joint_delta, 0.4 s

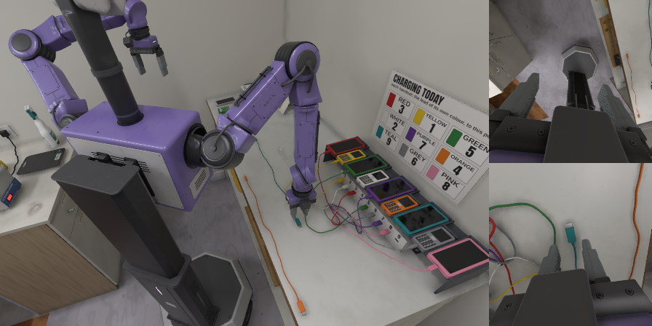R joints 136 27 -44 137 115 -17 -9, 195 -448 59, 0 0 -100, -55 84 0, 36. L joints 156 43 60 107 97 120 -167, 387 172 488, 0 0 -100, 0 -100 0, 94. Torso joints 834. Base. Camera -364 -493 828, 68 30 -67, 33 -94 -9

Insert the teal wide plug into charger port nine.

R404509543464598445451486 L500499500499500500500500 B500500500
